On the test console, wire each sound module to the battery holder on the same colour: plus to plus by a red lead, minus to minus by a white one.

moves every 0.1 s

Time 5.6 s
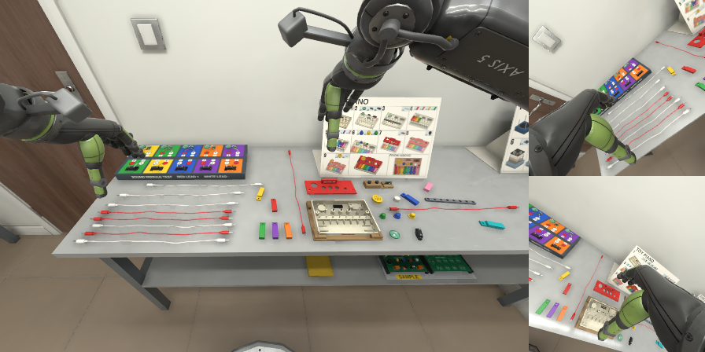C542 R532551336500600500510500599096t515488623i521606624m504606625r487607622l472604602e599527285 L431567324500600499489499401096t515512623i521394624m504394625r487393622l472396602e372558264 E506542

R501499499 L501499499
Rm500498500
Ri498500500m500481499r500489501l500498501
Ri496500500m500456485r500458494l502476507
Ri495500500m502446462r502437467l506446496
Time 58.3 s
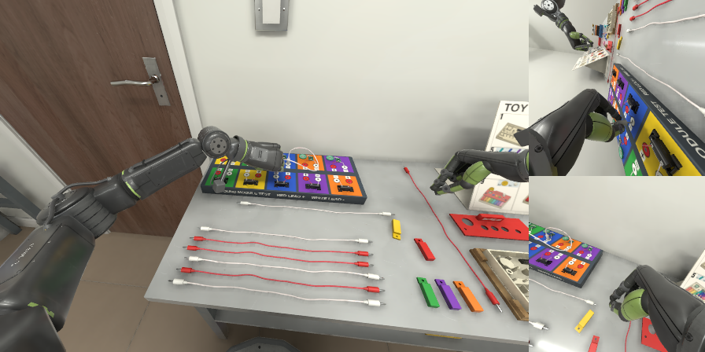C542 R601584329463593505513500599000t514537623i519549625m506544568r490541561l478540555e635558230 L511603365529575559406511531000t514462625i516441626m507456564r490458557l478459552e413580305 E506542

Ri500502500 L499502499t502490497i501510497
Ri500502500 L499502500t503488496i502512496m500500499
Ri500502500 L499502500t503487495i502514495
Ri500502500 Lt504485495i503515495m500499499r500499499
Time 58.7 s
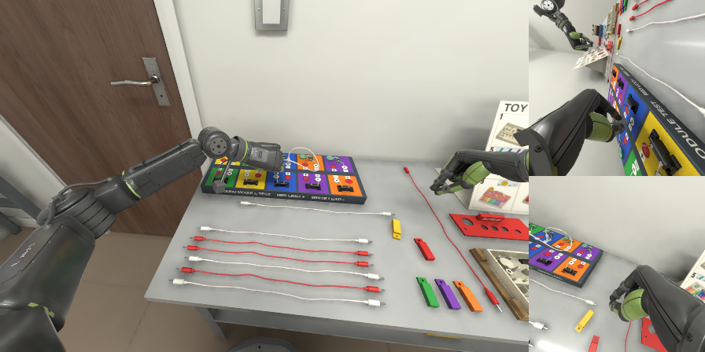C542 R601584329463593505513500599000t514537623i519549625m506544568r490541561l478540555e635558230 L511603365529575559406511531000t513462625i516441626m507456564r490458557l478459552e413580305 E506542

Lt504483494i503517494
L499498500t504482494i503518494
L498493500i503518493
L498491500i503518493
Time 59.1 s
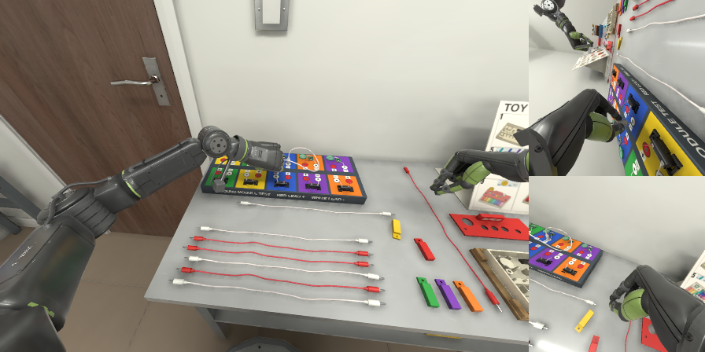C542 R601584329463593505513500599000t514537623i519549625m506544568r490541561l478540555e635558230 L511603365528576559406511531000t514461625i517442626m507455563r490457556l478459551e413579305 E506542

L499493500t502487495i501513495m500500499l500499499
Lt503491497i500508497
Lm500500501l500500501
Lr500500501
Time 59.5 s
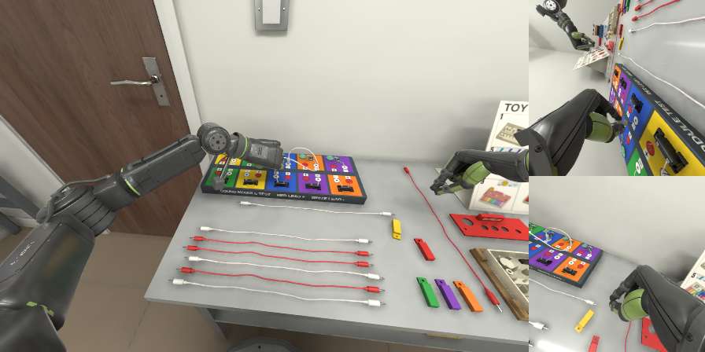C542 R601584329463593505513500599000t514537623i519549625m506544568r490541561l478540555e635558230 L511601366528576559406511531000t515462625i516442626m507455563r490457556l478458551e413579305 E506542

L499500499t502490497m500501501
L499502498499500500500
L500504498498500501500
L500504499
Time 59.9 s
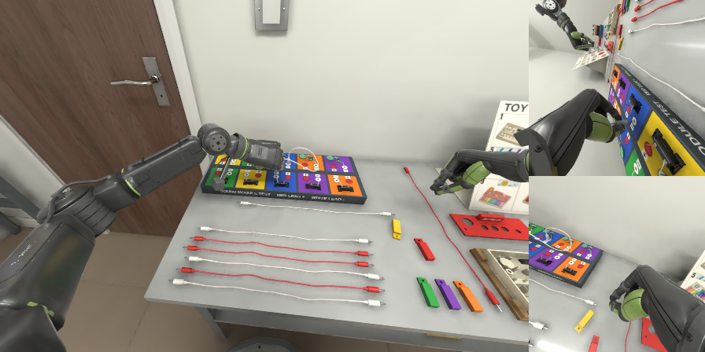C542 R601584329463593505513500599000t514537623i519549625m506544568r490541561l478540555e635558230 L511602365528577558406511531000t515462625i516442626m507456564r490457557l478458552e414579306 E506542

L499502499
L499502499
L499501499
L499502499
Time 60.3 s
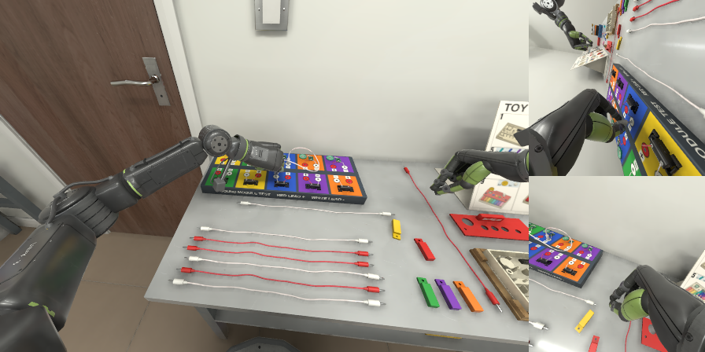C542 R601584329463593505513500599000t514537623i519549625m506544568r490541561l478540555e635558230 L511604365528577558406511531000t515462625i516442626m507456564r490457557l478458552e414579305 E506542

hold
L499501499
hold
Lt501490497i501510497m500500501
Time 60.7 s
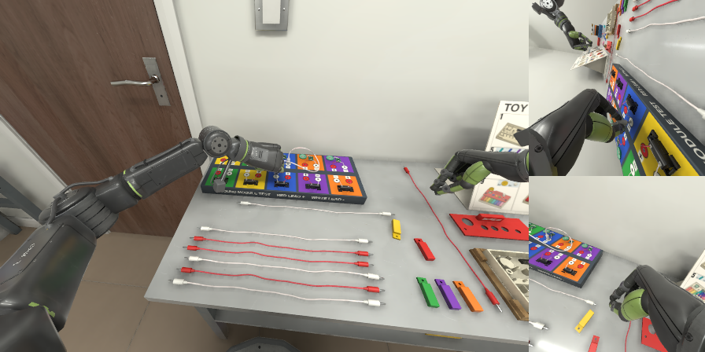C542 R601584329463593505513500599000t514537623i519549625m506544568r490541561l478540555e635558230 L511604365528577558406511531000t514462625i516441626m507456564r490457557l478458552e414580305 E506542

Lt502488496i502511496
L499500500498500500500t502486495i502514495m500499499l501500499
L499499500494501501500t503484495i503515495r500500499
L499498501491501503500t503483494i503517494
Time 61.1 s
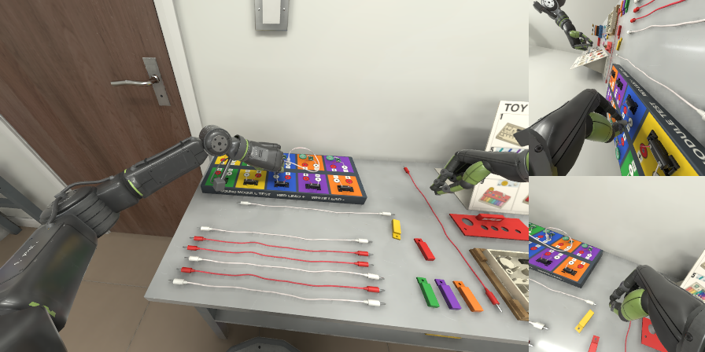C542 R601584329463593505513500599000t514537623i519549625m506544568r490541561l478540555e635558230 L511604365528579555406511531000t514462625i516441626m507455563r490457557l478458551e415579306 E506542

L500498501489501504500
L500498501490501503500t503486495i501516494
Lt503489497i501512496
Lt503491497i501511496
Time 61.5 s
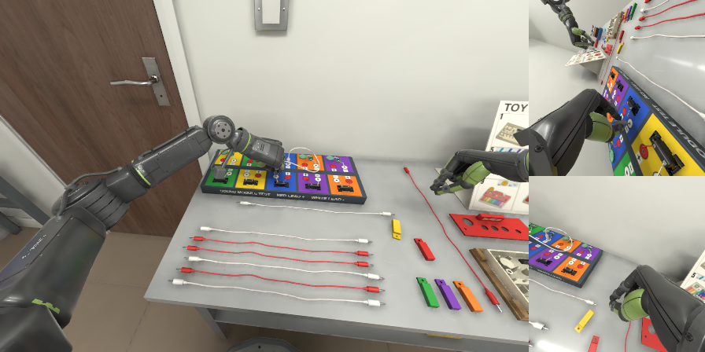C542 R601584329463593505513500599000t514537623i519549625m506544568r490541561l478540555e634558230 L511604365525587544406511531000t513461625i516441626m507455563r490457556l478458551e419577308 E506542

L499499499500500500500i501510497
hold
Lt503490497i501509497
Lm500501501r500500501l500500501
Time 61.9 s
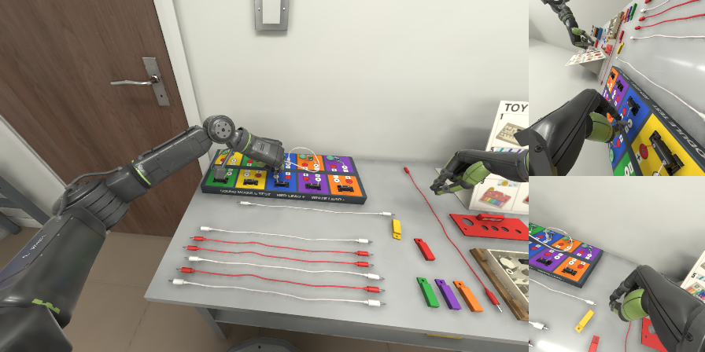C542 R601584329463593505513500599000t514537623i519549625m506544568r490541561l478540555e635558230 L511604365525587543406511531000t514462625i516441626m507455563r490457556l478458551e419577308 E506542

L499499499500500501500t503489497i502511497
L500500499501497505500t503486495i502514495e500491502
L501501498502494508500r500500499
L500501498502492507500t504484495i503516494m500499499l500500499
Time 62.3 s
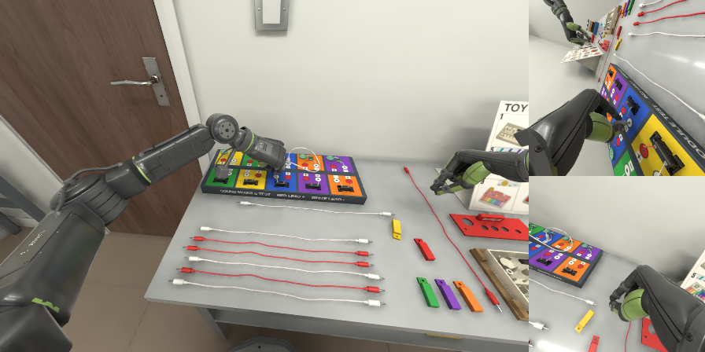C542 R601584329463593505513500599000t514537623i519549625m506544568r490541561l478540555e635558230 L511604365517587546404505527000t514461625i516441626m507456564r490457557l478458552e419574309 E506542

L500502498501490503500t504482494i503519493
L499502499500488500500t504479492i504521492
L498503499499488500500t504477490i504523490
L498503499499492500500t505474489i504526488
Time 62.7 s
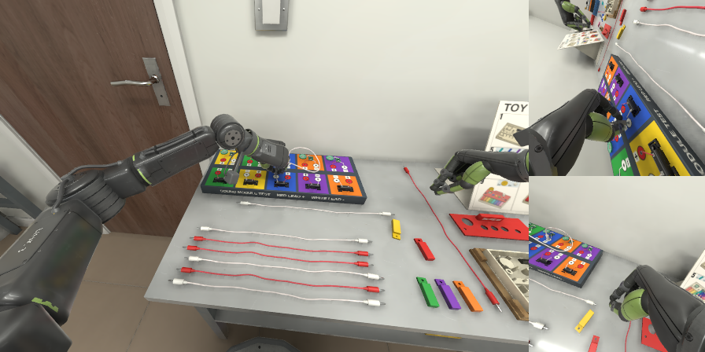C542 R601584329463593505513500599000t514538623i519549625m506544568r490541561l478540555e635558230 L511604365508587548401502512000t513460624i519442626m507455563r490457556l478458551e419572310 E506542

L498502500500497500500t506474488i502528486
Lt506474488
Li504527487
Lt507473488
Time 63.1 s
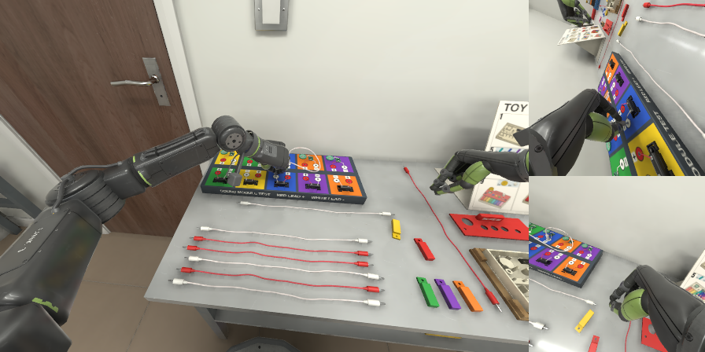C542 R601584329463593505513500599000t514538623i519549625m506544568r490541561l478540555e634558230 L511605365507587548400502509000t511460624i516443626m507455563r490457556l478458551e419572310 E506542

L497501501500502500500
L496502501500506500500
L495502501500510501500
L495503501500511501500
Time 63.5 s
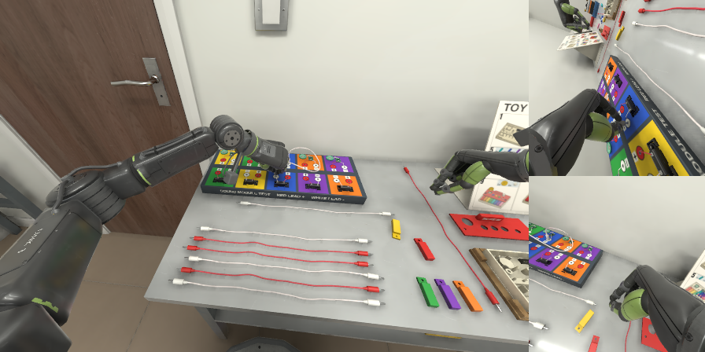C542 R601584329463593505513500599000t514538623i519549625m506544568r490541561l478540555e634558230 L511605365510587548402502518000t511460624i516443626m507455563r490457556l478458551e419573310 E506542

L496503501500508500500
Ri500501500 L497503501500504500500
hold
Ri499501500
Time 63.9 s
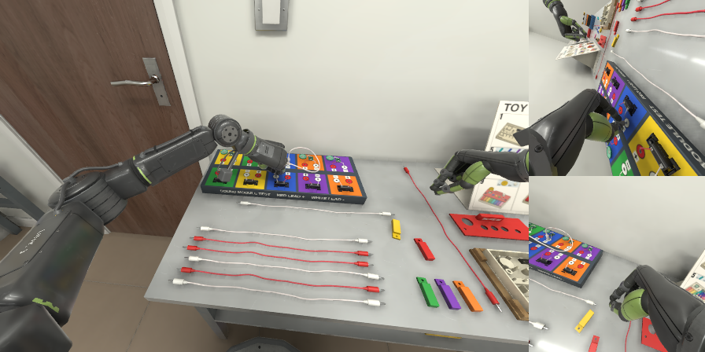C542 R601584329463593505513500599000t514537623i519548625m506544568r490541561l478540555e634558230 L511605365514587547403502525000t511460624i516443626m507455563r490457556l478458551e419574310 E506542

hold
L497501501500503500500t508471487i506529486
L496501501500508500500t508471486i506529485
L496502501500512500500t507471486
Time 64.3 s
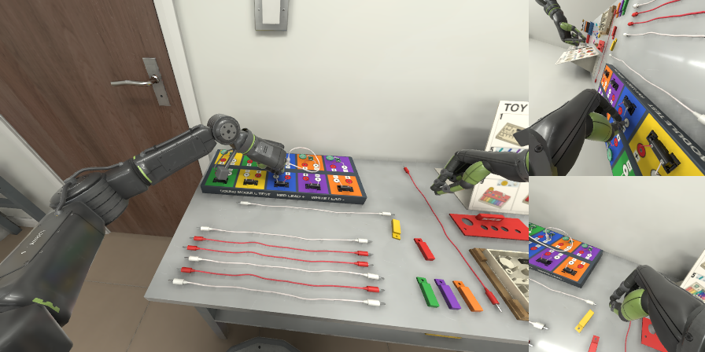C542 R601584329463593505513500599000t514537623i518548625m506544568r490541561l478540555e634558230 L510606365518587545405502532000t511460624i516443625m507455563r490457556l478458551e419574310 E506542

L495503501501515501500
L495504502501516501500
L495505503500516500500
L495505503500513500500
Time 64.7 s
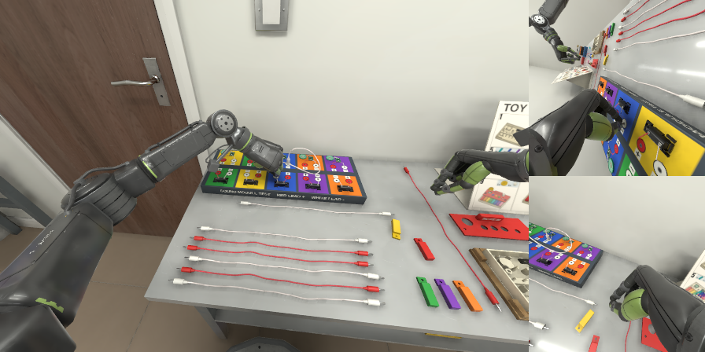C542 R601584329463593505513499599000t514537623i518548625m506544568r490541561l478540555e635558230 L509607364527587540415502553000t512454622i517447624m507455563r490457556l478458551e423575311 E506542

Lt505480490i504522489
Lt506485494i503517493m500500501
Lt504501501i499501500m499502511r500502510l501503508
Lt504499500i500503499m499502509r500502508l501502507
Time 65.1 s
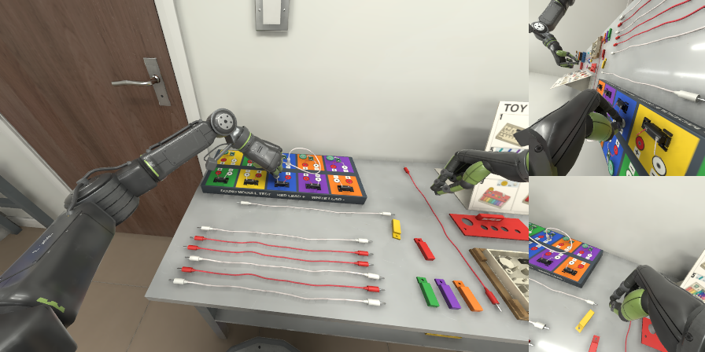C542 R601584329463593505513499599000t514537623i518548625m506544568r490541561l478540555e635558230 L509607364528587539417502556000t512457623i517447624m506457569r490459562l478461555e424575311 E506542

R496499501499498500500i501502500 L500500503501496500500t504499499i500501499e497497500
R490500502499494500500 L500498502501490500500t503504500i499497500m500500502r500500502l500500502e491496498
R484499503500492500500i500502500 L501497501500485499500t503510501i499491501m500500502
R483499503500491500500 L502496502500482499500t502512501i498490501r500500502l500500501
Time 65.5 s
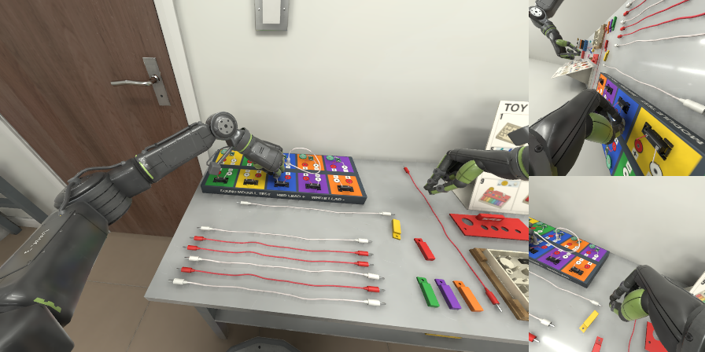C542 R597584329463593502505500600000t514537623i518548625m506544568r490541561l478540555e634558232 L509607364522588543410501543000t515464624i517445624m506457573r490459565l478461559e421574310 E506542

R483499502500491500500 L503495502501481499500i498489502
R484499502500491500500i500502500 L503496502501481499500i498491502
R483499501500491500500i500502500 L502496500501481499500i499494501
R483498501500490500500i500502500 L502496500501481499500i499499500
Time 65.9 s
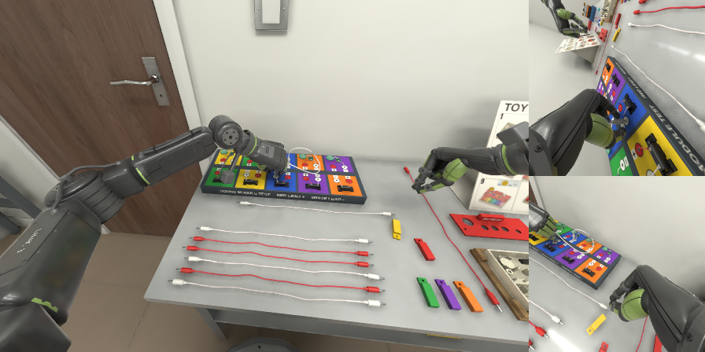C542 R590584330463593496491500600000t514537623i518548625m506544568r490541561l478540555e634560237 L510605365509587549401501516010t515470624i515433626m506457574r490459566l478461559e418572309 E506542

R483498501500490500500i500502500 L502496499501482499500i500502499
R483498501500491500500i500502500 L503497499500482500500
R484499501500491500500i500502500 L503497500500482500500i500502500
R484499502500491500500i500502500 L503497500500482500500e508495504
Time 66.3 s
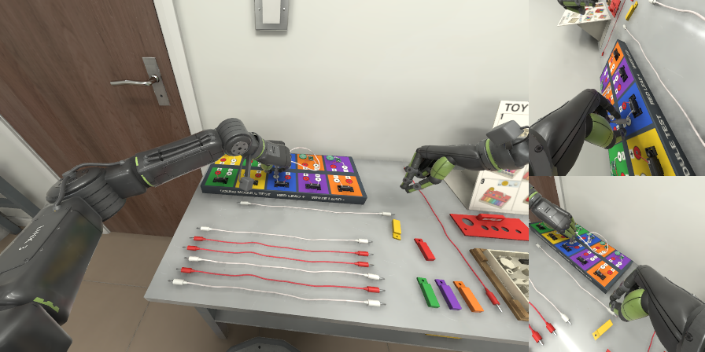C542 R583584330464593491477500597000t514537623i518548625m506544568r490541561l478540555e633561242 L511604365496587550401502489009t515470624i515436625m506457574r490459566l478461559e419571310 E506542

R487499501500493500500i500502500e498499509 L502497500500486499500
L500497500501493499500
R498498499
hold
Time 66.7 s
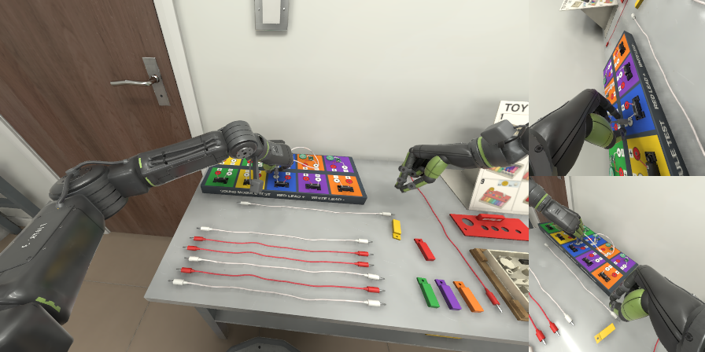C542 R581584331464593489472500596000t514537623i519548625m506544568r490541561l478540555e632561245 L511604365492586550402503480009t515470624i515436626m506457574r490459566l478461559e421570311 E506542

hold
L501498498t500496501i501506500
L502497497
Lt500496500i501506500
Lt500494500i501506500
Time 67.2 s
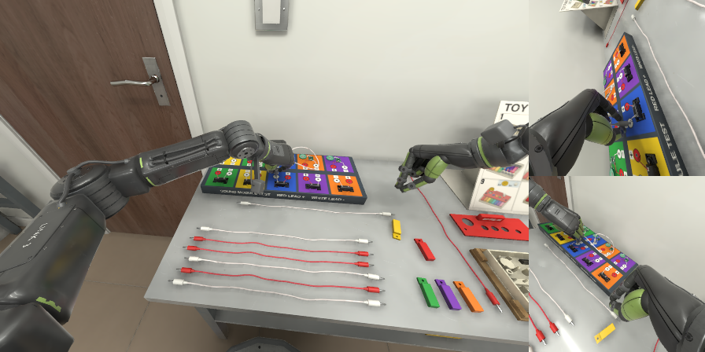C542 R581584331464593489473500596000t514537623i519548625m506544568r490541561l478540555e632561245 L512603365492586550402502480002t515467625i516442626m506457574r490459566l478461559e421570311 E506542

Rt501503499 Lt500494500i501506500
Lt500498499i500504499
L499499499t500491497i501511497m500500499r500500499
Rt500503499 Lt501485496i502516495m500500497r500500497l501500497
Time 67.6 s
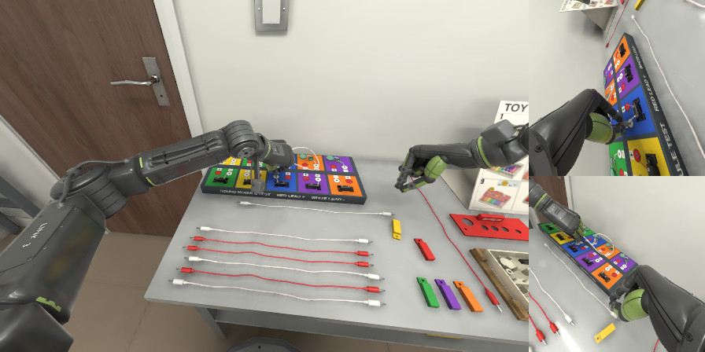C542 R581584331464593489473500596000t514537623i519548625m506544568r490541561l478540555e632561245 L512603365492586550402503480000t515465625i516444626m506457574r490459566l478461559e421570311 E506542

Lt501483495i503518494
L499499499500503500500t503475491i505525489m500500497r500500497
L499500498500508500500t504468485i507533483m500500497r500500497l500500498
L497501498500513500500t504467485m500500497r500500497l500500498
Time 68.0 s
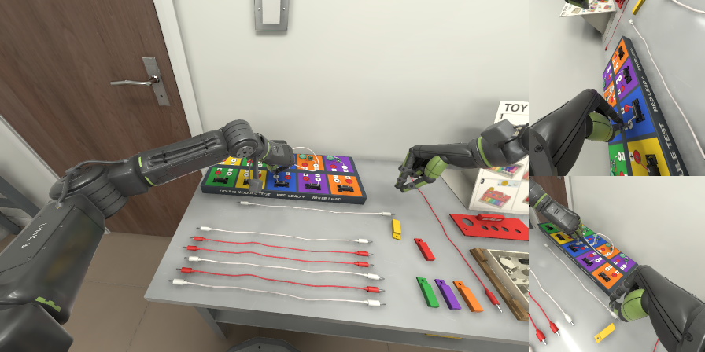C542 R581584331464593489473500596000t514537623i519548625m506544568r490541561l478540555e632561245 L513603364495586550401502485000t516459624i517452625m506457569r490460562l479461556e421570311 E506542

L495503501500515500500t502476489i505523488m500500497r500500497l501499498
L495504501500516500500t503475488i505524487m500500497r500500497l501499498
L495505501500516500500t503474487i505526486m500500497l500499498
L496504502500512500500t504473487i506527485m500500497r500499498l500500498
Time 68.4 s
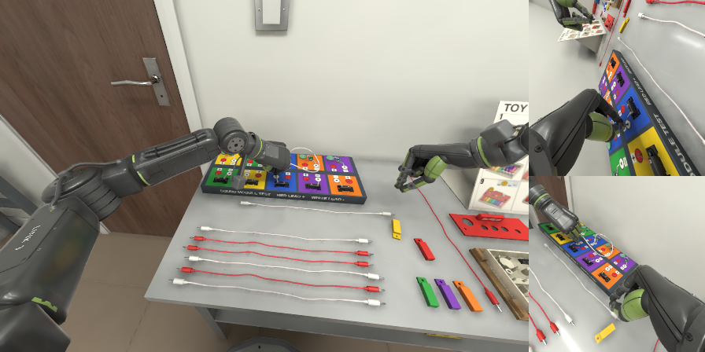C542 R581584331464593489473500596000t514537623i519548625m506544568r490541561l478540555e632561245 L512605364506587550400502508000t515459624i517450625m506457566r490460559l479460553e418571310 E506542

L497503502500506500500m500499498l500499498
Lt504473487r499499498l500499499
Lm500499499
hold
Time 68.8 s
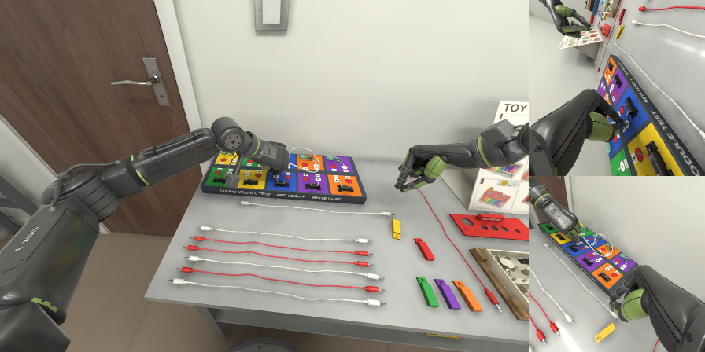C542 R581584331464593489473500596000t514537623i519548625m506544568r490541561l478540555e632561245 L511605364509587549401502513000t515458624i517450625m506455563r490458557l478459551e418571310 E506542

L498501502t504477489i505524488m500500501r500499500
Lt502492496i502508496m500501505r500501504l501502502
L499500501t501508500i499489500m500501509r501503505l501502505
Lt500512501i498484501m500500509r500501507l500501504
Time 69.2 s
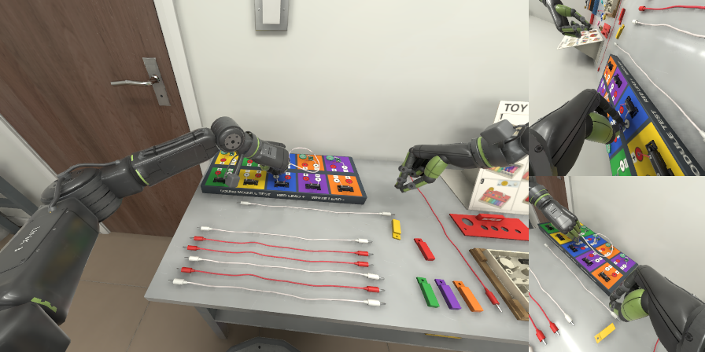C542 R581584331464593489473500596000t514537623i519548625m506544568r490541561l478540555e632561245 L511605364508587549401502513000t516462623i517446625m506457570r490460561l479461555e418571309 E506542

L499495498i498487500m500500506r500500505l500501503
L498489493i498492500
L497480489i499498500r500500502l500500502
L497474486t500501500l500500502
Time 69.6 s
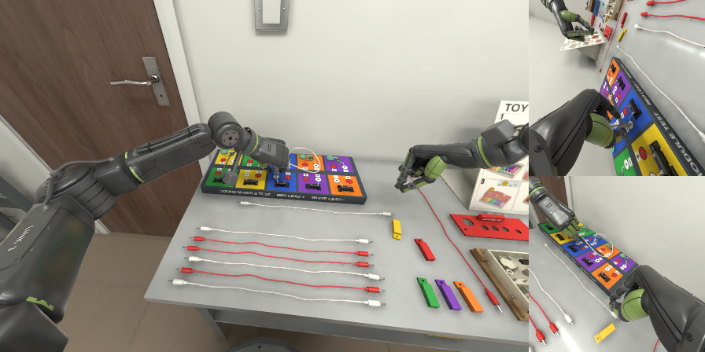C542 R581584331464593489473500596000t514537623i519548625m506544568r490541561l478540555e632561245 L511600361508586550401502513010t515470624i515435625m506457574r490460565l479461558e416569309 E506542

R499499499 L497469485e494483500
Ri500502500 L497467486l500500502e494480500
L498475489e499486501
L499487494
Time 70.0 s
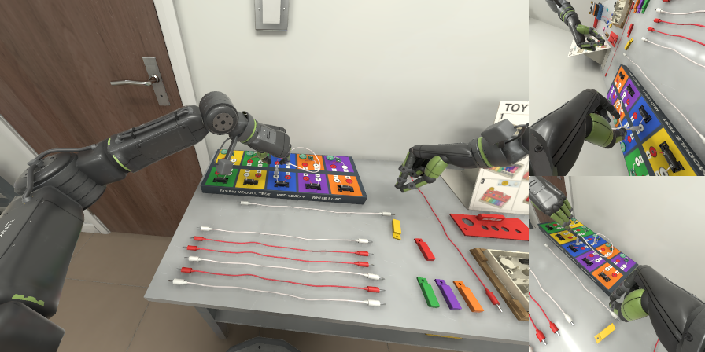C542 R581584331464593489473500596000t514537623i519548625m506544568r490541561l478540555e632561245 L510588356508586550401502513010t515471624i515435626m506457574r490460566l478461560e414563309 E506542

hold
Ri500502500
Lt500499500i500502500
R483500498500501501500t501501499i500504500 L491497497497495497500t500495500i501506500
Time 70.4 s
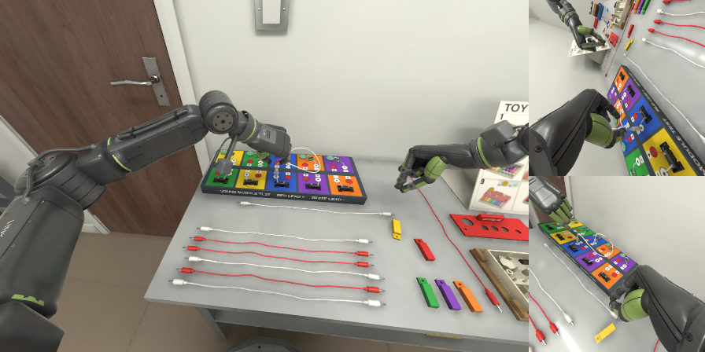C542 R580584331464593489473500596000t514537623i519548625m506544568r490541561l478540555e632561245 L510588356508587549401503512009t515470624i515436626m506457574r490460566l478461560e414562309 E506542

R459503495500504503500t500495500i499511502m500500503r500500502l501500502 L479493494492487494500
R442506494500505504500t500490501i498520503m500500505r500501503l500500502 L470491493488481492500t500495500i501506500
R438506493500505504500t500490501i497519501m500500505r500501504 L467490492487479491500t500496500i500506500
R439506494499506504500i497512499r500500502l500500502 L468491492487479491500t500496500i500506500
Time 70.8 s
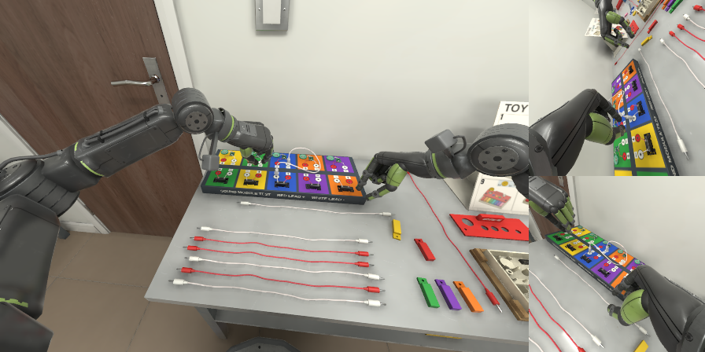C542 R557587328458590491480500598011t514528624i516565628m506543574r490542564l478540557e631563250 L497585353507593536402514483000t515464624i516444626m506457574r490460566l478461560e405563304 E506542

R439507493499506505500t501498500i499503498r500500502 L469491491487479491500t500495500i501506500
R439507493500506505500r500499501e484508533 L469492491487479491500t500495500i501505499
R440507493500506505500t500501500r500499501l501500501e480507536 L469493490488479491500t500495500
R440506493499506505500i499500500e476509539 L469496488487480491500t500497499i500505499l501500499
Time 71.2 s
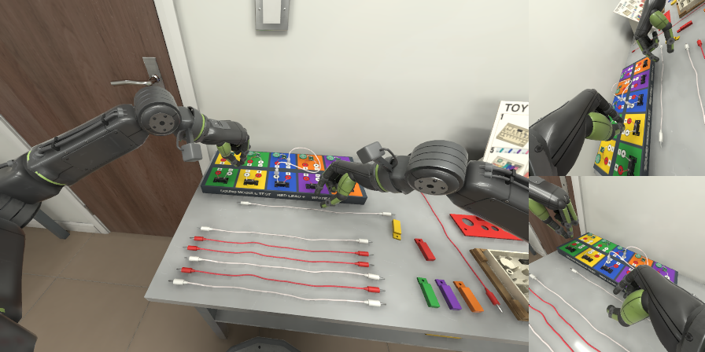C542 R531590326451587494488500599013t515527624i516566626m506544574r490540566l479540559e624567264 L485582349511597521415520451000t515460625i517448626m506457574r490460566l478461560e394562296 E506542

R439506493499505505500 L470499486487480491500t500496498i501506498m500500497r500499498l501500498
R439506493499505505500t500501501l500499501 L470505483487480491500t500496498r500500497l501500497
R440507493499506505500 L471509480487479491500m500500497r500500497
R440507493500506505500t500501500 L471515476487479491500m500500497r500500497l500499498
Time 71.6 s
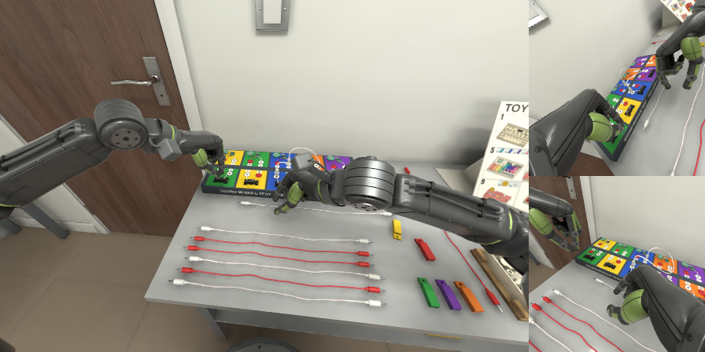C542 R505593323445583497496501600012t515528625i515566626m507544574r490540566l478539560e609573282 L472585341521598507437518424000t515460624i517449625m506456571r490460563l479461557e384563284 E506542

R440507493500506505500e447513535 L472519473487479492500r500499498
R440507493499506504500e444510532 L472522471487480491500m500500498l500499499
R441506493499506504500 L473523470487480491500r500499499l500500499
R441508492500506505500 L474526471487480492500
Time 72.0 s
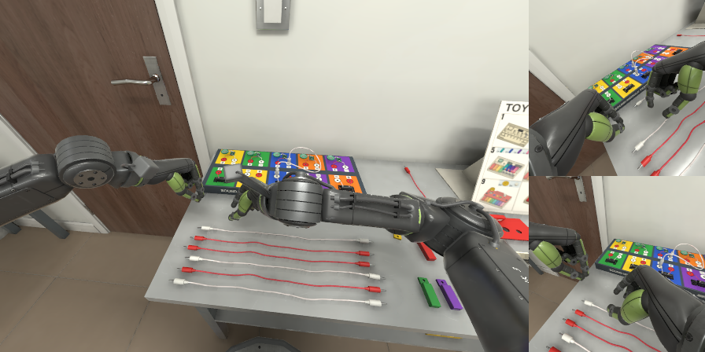C542 R479596321440580500504503600011t515529624i515566626m507544574r490540566l478539560e585578296 L460595329533594497465509407000t515460624i517449625m506456569r490459561l479460555e374562266 E506542

R443510493500505505500 L476529473488481492500t500496499
R456520494500504504500t500501500e456516504 L482532480492486494500
R475532496500503502500e477518497 L491534489496493497500
R491529498e492516495 L498526496498498499500
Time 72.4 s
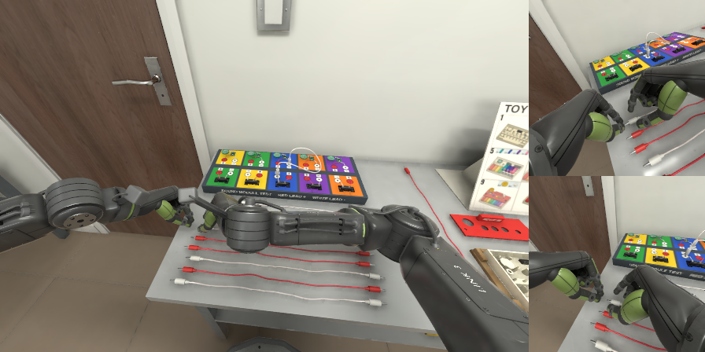C542 R463607319436577503509504599010t515529624i515566626m507544574r490540566l478539560e567585299 L454609321541591493482501402000t515460624i517449625m506456568r490459561l479460555e370559253 E506542

R499514499 L500512499t500496498i500504499
hold
Li501504499
L501499500
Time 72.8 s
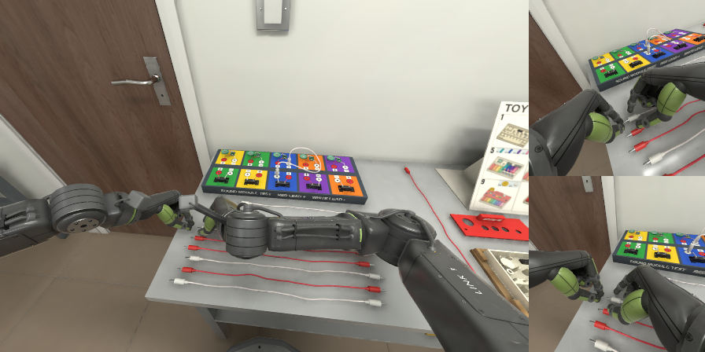C542 R462608319436577503509503599010t515530624i515566626m507544574r490540566l478539560e566587298 L454611321541591493482500402000t515461624i517449625m506456568r490459561l479460555e370559253 E506542

hold
Lt500496499
R502499500
hold
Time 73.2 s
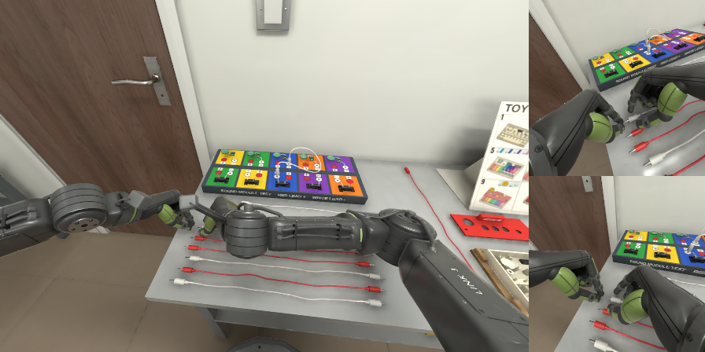C542 R463608319436577503509504599010t515530624i515566626m507544574r490540566l478539560e566587298 L454611322541591493482500402000t515461624i517449625m506456568r490459561l479460555e370559253 E506542

R502499500
hold
hold
R502505503i500498499 L506503503t500496499
R502510506t501504499i501495498m500500499r500500499l501500499 L511507506
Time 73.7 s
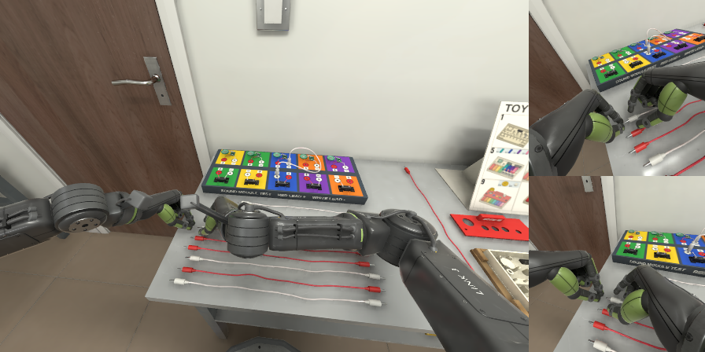C542 R463609320436577503509503600010t515530624i515566626m507544574r490540566l478539560e567588298 L455611322541591493482500402000t515461624i517449625m506456568r490459561l479460555e370560254 E506542

R502511506t500503500i500498500m499500500r500500501l501500500 L510509505
R501508503t500502500i500498500m500500499r500500499l500500499 L505509502
R501507500t500501500i500499500m500500497r500500498l500501498 L501508500
R501506499t500498500i500502500m500500501r500500501l500500501 L501507500t500497499
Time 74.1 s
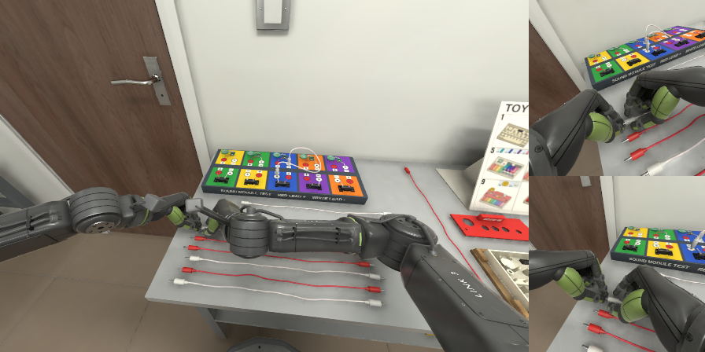C542 R463613321436577503509504599005t515532624i515562625m506544572r490540565l478539558e568590296 L457615323541591493482500402000t515461624i517449625m506456568r490459561l479460555e371562258 E506542

R501503499t500503499i500498499m500500501r500501500l501500500 Li500503499
Rm500500499r500501498l500500499 L501501499
Ri500498500m500500497r500500497l501500497 Lt500497499
Rt500501500m500500497r500500497
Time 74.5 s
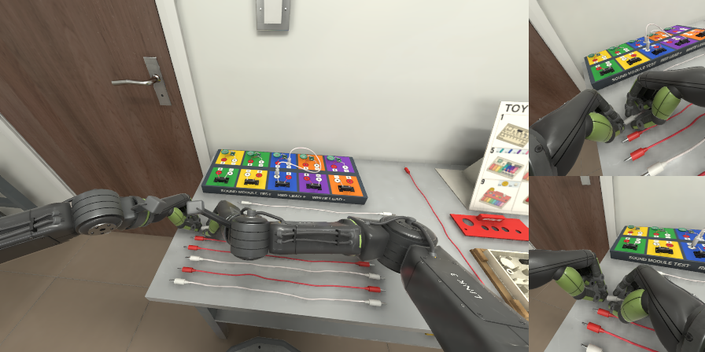C542 R463614321436577503509503599002t515535623i516561624m506544572r490541563l479539557e568590296 L457616324541591493482501402000t515460624i517450625m506456568r490459561l479460555e371563258 E506542

Ri500499500m500500497r500500498l500501498 Lt501496499i501503499
Rr500501498
Ri500498500 L501502500
Lt501495499i500504498
